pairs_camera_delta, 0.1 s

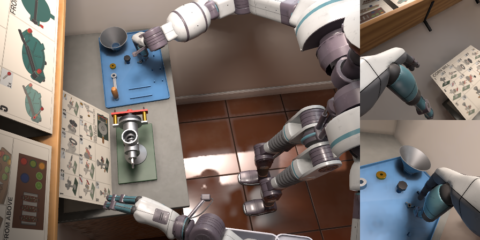R -180 -314 1617, 0 44 90, -51 -77 38, 11, tips 22 36 153, 24 80 155, 9 54 92. L -146 265 993, -62 19 76, 74 47 49, 119, tips 21 14 152, 30 -130 154, 6 -130 154. Base. Camera 2225, 0 -44 -90

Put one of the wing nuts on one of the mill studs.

R: position x=-2 y=+8 z=+13 grip=-5 thumb thumb_x=+0 thumb_y=+2 thumb_z=+0 index index_x=+0 index_y=-4 index_z=+0 middle middle_x=+0 middle_y=+0 middle_z=+0 | L: position x=+0 y=+0 z=+0 thumb thumb_x=+0 thumb_y=+0 thumb_z=+0 index index_x=+0 index_y=+0 index_z=+0 middle middle_x=+0 middle_y=+0 middle_z=+0 | base forward=+0 left=+0 turn_left=+0.0
